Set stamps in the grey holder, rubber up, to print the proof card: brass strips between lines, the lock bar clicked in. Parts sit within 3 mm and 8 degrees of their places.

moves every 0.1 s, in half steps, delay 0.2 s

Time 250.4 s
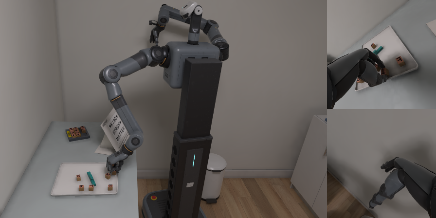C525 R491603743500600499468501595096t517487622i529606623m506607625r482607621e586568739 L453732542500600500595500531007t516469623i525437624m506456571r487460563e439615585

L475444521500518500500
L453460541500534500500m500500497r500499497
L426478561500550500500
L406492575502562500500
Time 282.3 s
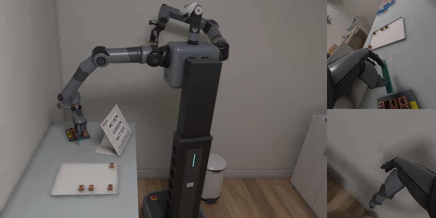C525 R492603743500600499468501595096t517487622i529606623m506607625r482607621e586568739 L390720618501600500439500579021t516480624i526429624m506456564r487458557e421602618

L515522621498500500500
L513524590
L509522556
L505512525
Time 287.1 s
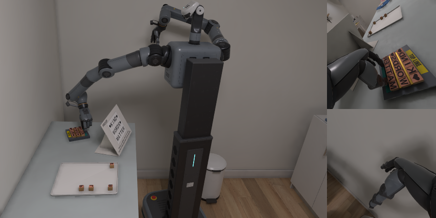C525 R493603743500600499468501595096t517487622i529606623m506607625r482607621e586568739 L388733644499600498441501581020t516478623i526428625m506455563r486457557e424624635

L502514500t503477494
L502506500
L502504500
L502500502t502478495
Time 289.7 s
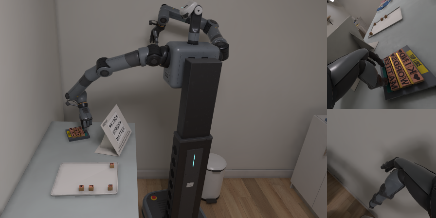C525 R492603743500600499468501595096t517487622i529606623m506607625r482607621e587568739 L389731645501600497442503581022t516479623i526426625m506455563r486457557e423621634

L500498500t501511500i501491500m500502507r500501505
L502492500m500501508r500501505
L502474500m500501507r500501505
L502454500t500502500i500499500m500500505r500501505
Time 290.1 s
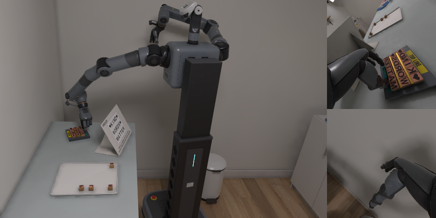C525 R491603743500600499468501595096t517487622i529606623m506607625r482607621e587568739 L389731645501600497442503581033t517487623i527419625m506456568r487458560e423620634

L506436503r500501504
L513426508r500501503
L526424517m500500501
L541426529
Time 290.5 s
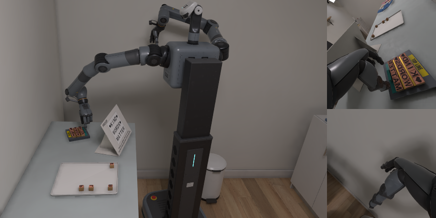C525 R491603743500600499468501595096t517487622i529606623m506607625r482607621e586568739 L389720645501600497442503581038t517491623i527417625m506457574r487459566e420608629

L550430536
L550436536
L539452527
L526470517
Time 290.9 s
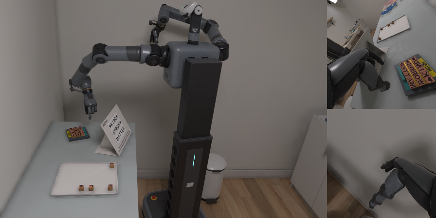C525 R492603743500600499468501595096t517487622i529606623m506607625r482607621e586568739 L399703652500600497442502581038t517491623i527417625m506457575r487460567e420596625

L513488510
hold
L500500500
hold
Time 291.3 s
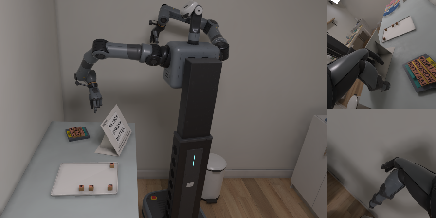C525 R492603743500600499468501595096t517487622i529606623m506607625r482607621e586568739 L403699655501600497442503581038t517491623i527417625m506457575r487460567e420593624

hold
hold
hold
hold
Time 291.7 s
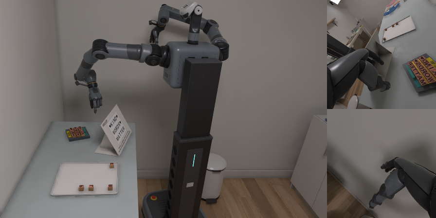C525 R491603743500600499468501595096t517487622i529606623m506607625r482607621e586568739 L403699655501600497442503581038t517491623i527417625m506457575r487460567e420593624

hold
hold
hold
hold
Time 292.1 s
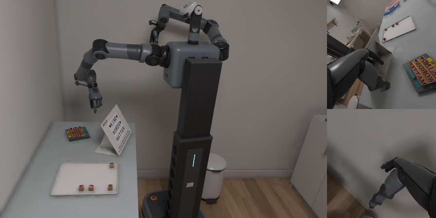C525 R491603743500600499468501595096t517487622i529606623m506607625r482607621e586568739 L403699654501600497442503581038t517491623i527417625m506457575r487460567e420593624

hold
hold
hold
hold
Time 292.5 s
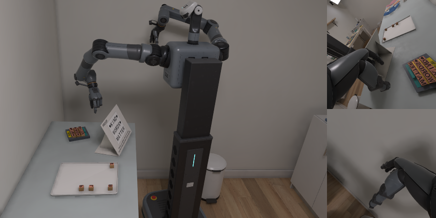C525 R492603743500600499468501595096t517487622i529606623m506607625r482607621e586568739 L403699654501600497442503581038t517491623i527417625m506457575r487460567e420593624

done
